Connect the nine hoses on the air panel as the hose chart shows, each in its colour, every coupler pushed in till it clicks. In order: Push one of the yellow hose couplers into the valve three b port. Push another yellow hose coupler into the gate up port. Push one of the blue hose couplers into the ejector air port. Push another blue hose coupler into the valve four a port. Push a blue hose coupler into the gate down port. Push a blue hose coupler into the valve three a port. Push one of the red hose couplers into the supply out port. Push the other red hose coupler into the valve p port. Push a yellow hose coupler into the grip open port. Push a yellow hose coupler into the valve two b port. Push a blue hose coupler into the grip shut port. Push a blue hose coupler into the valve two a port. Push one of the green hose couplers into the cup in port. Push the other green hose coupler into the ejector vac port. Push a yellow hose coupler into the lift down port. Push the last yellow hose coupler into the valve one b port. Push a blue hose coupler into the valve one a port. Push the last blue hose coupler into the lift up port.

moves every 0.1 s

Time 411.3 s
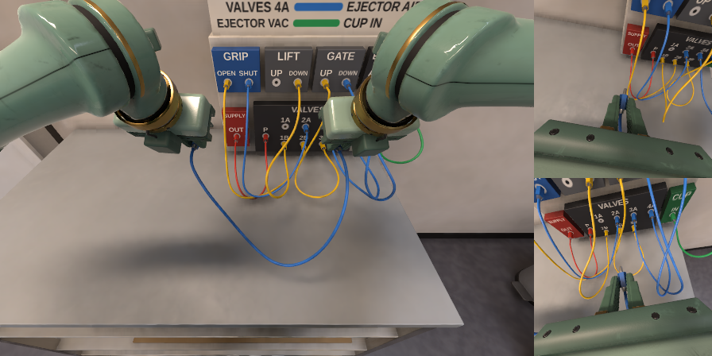C546 R531564330495582557600500509014e605523287 L469564330506582557599501488013e397544294 E500546

hold
hold
hold
hold
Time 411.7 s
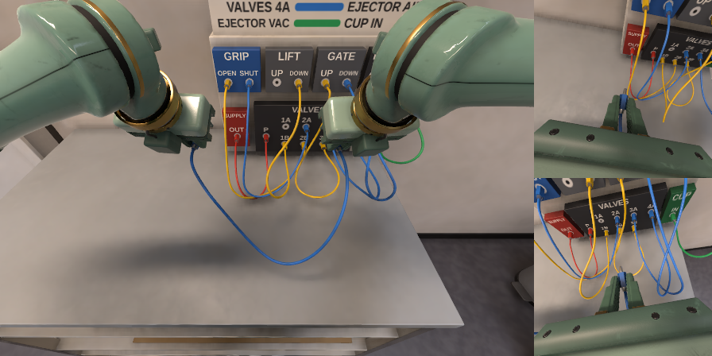C546 R531564330495582557600500509014e605523287 L469564330507582557599500488013e398544294 E500546

hold
hold
hold
hold
hold
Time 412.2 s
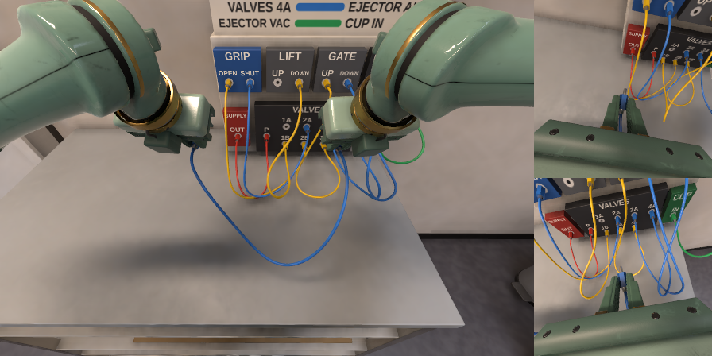C546 R531564330495582557600500509014e605523287 L469564330507582557599500488013e398544294 E500546

hold
R491497513500501500500 L498497507
R482494528500503500500 L496495514
R475493537500504500500 L494494519
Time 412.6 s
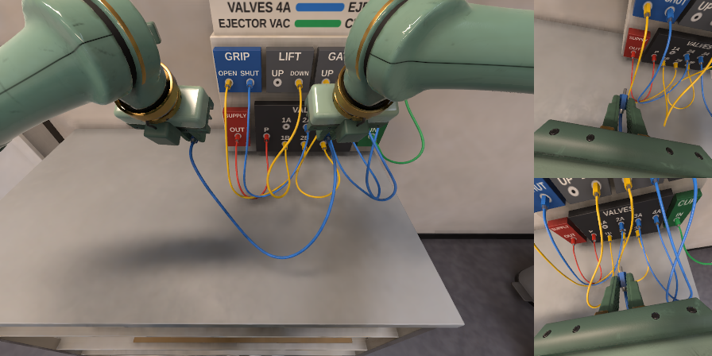C546 R526563338497582557600500505014e600522290 L468563335507582556599500488013e398544294 E500546

R472493541501504500500 L494492521
R472499542501504500500 L495492521501499500500
R473508542501504500500 L495492522
R482525536 L494492522e506505503
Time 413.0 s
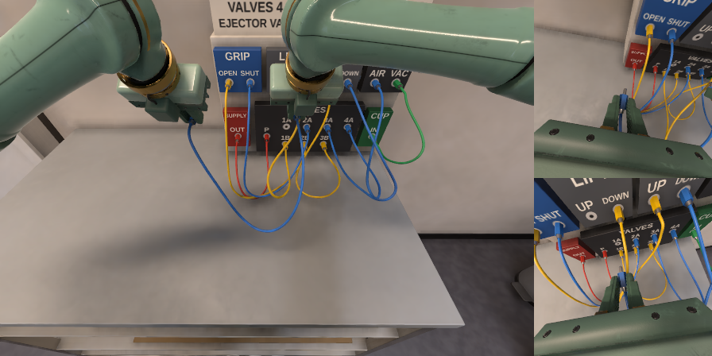C546 R514565356501583556600499499014e583524298 L466560345506582557599500489013e400545295 E500546

R491539529502501501500 L494493519e506505503
R498543526 L496493517e506503503
R500541525 L497493516500499500500
R500535524 L496494515
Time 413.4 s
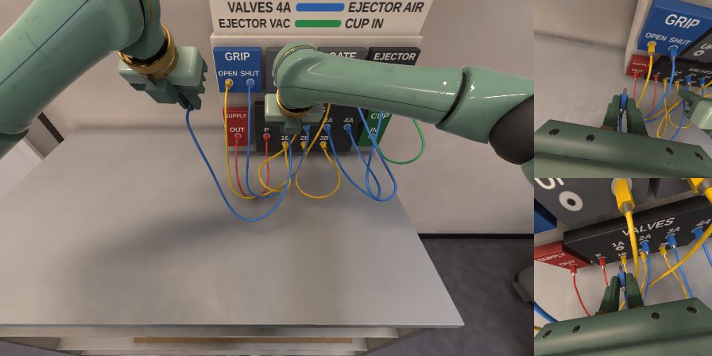C546 R513583368501582557600500498014e577537302 L464557353506582556599500490013e402547296 E500546

R500528523 L496495513
R501520522 L497495510
R500513519 L498496508
R500506511 L499497505
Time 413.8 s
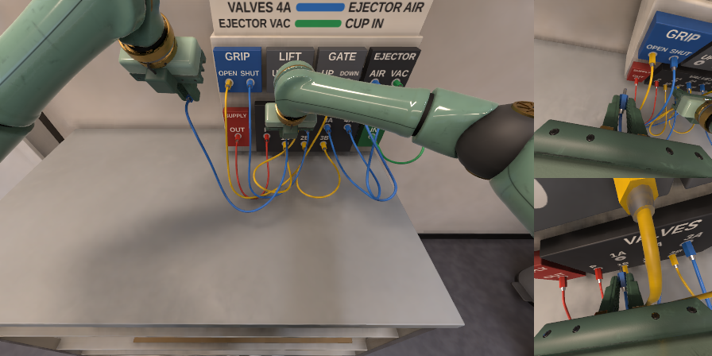C546 R513591377501582557600500498014e572544303 L463556358506582557599500490013e404546297 E500546

hold
L500499499
hold
hold
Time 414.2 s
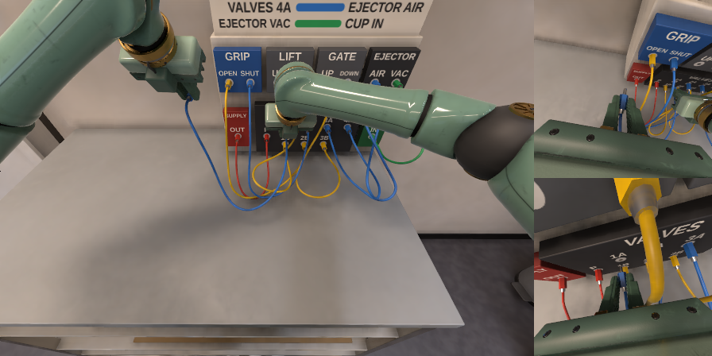C546 R513591377501582558600500499014e572544303 L463556358506582557599500490013e404546297 E500546

hold
hold
L501499499
R501500500
